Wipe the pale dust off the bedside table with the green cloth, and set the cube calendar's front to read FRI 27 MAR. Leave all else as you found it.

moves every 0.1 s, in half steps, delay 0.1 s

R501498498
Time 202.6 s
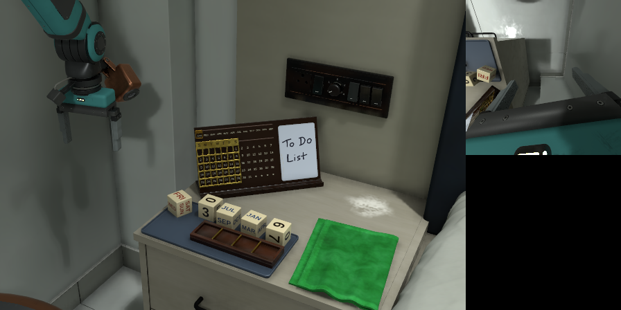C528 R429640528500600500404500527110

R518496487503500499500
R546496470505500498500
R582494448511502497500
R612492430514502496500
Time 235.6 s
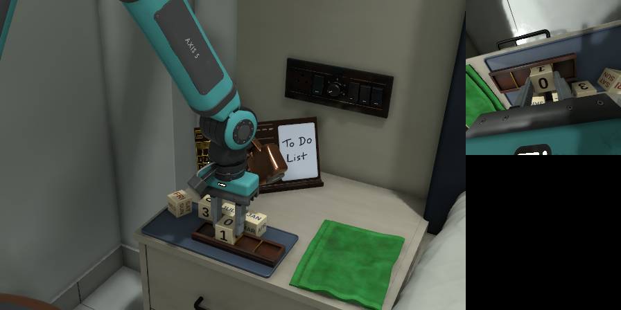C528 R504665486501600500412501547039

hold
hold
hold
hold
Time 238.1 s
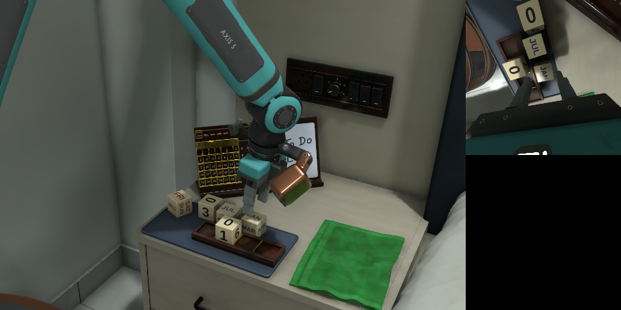C528 R518657495489599508557499582048

hold
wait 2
R501522498500496500500
R503546499500494500500
R503562499500494500500
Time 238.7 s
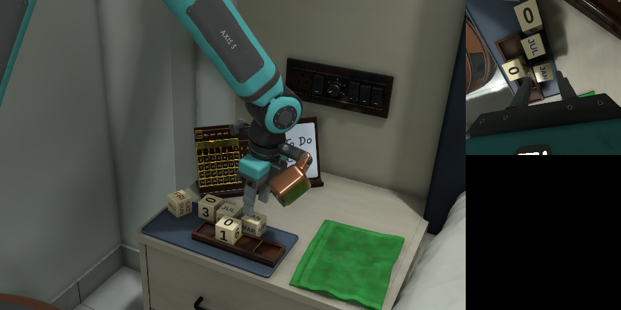C528 R518658495489599508557499582048

R501556498
R500536500
R498516499
hold
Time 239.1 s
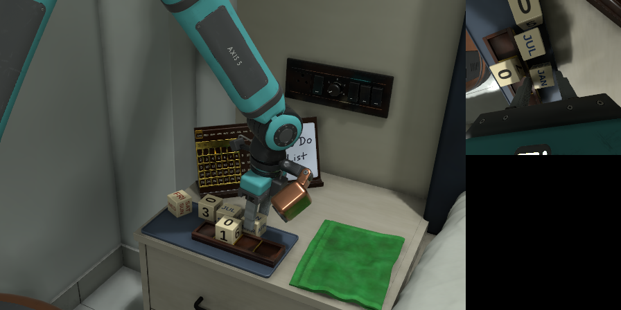C528 R518667495489599508555499584048

R498498499500500500460
R498498499500500500460
R500498500500500500460
hold
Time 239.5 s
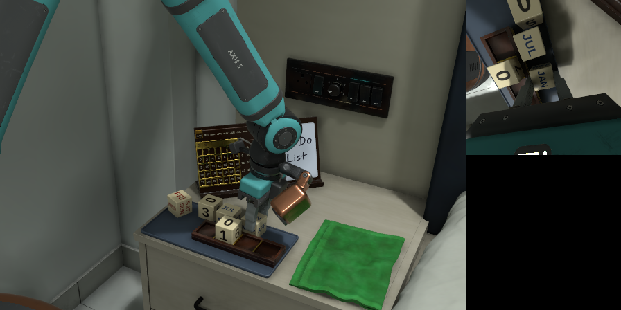C528 R518667495489599508555499584039

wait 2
R498464499500498500500
R496432498500492500500
R489404499500468500500
R481402497498438499500
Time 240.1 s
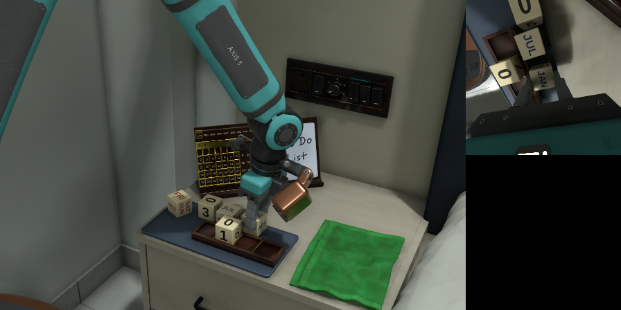C528 R518662495489599508553499585039

R476430498498408499500
R471460498498388499500
R467486498500378500500
R467496498500374500500
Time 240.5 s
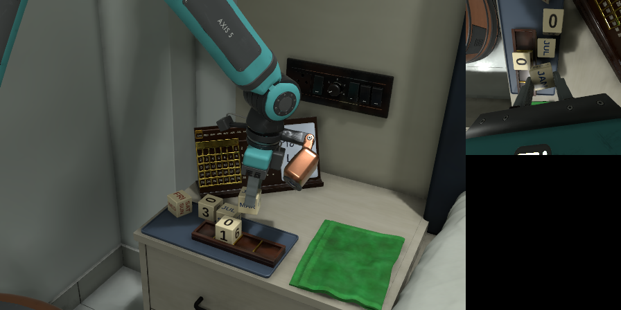C528 R514652495487599500499500600039

R465498497500372500500
R465500497500372500500
R462500498499372502500
R463500496499372502500
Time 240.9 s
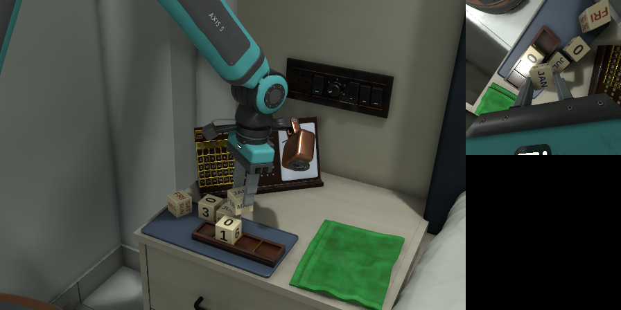C528 R510652494490599492442501582039

R463500496500372500500
R463500496500372500500
R462500495500370500500
R462500495500370500500
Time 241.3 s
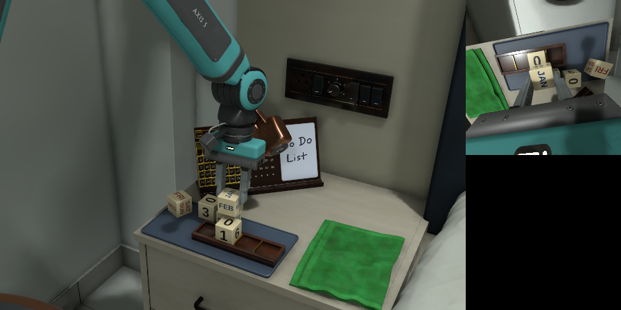C528 R504652494497599487403501525039

R463500494500370500500
R463500494500372500500
R464500492498372499500
R464500492498376499500
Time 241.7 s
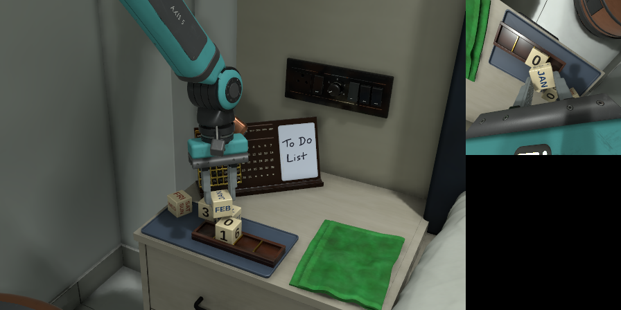C528 R498653493507599488410501457039

R468500492500394500500
R476500494499420502500
R486498497499452502500
hold
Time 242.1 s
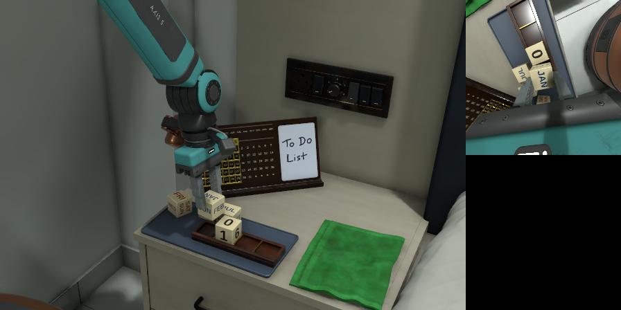C528 R494653492513599493449501414039

R496498498500490500500
hold
hold
hold
